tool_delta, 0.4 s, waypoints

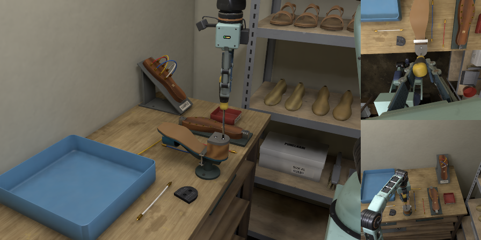R 131 344 890, 1 100 0, 26 0 97, 31. Base. Camera 657, 0 45 89, 100 0 0

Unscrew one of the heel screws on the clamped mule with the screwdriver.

R500500501501500401491 B500500500
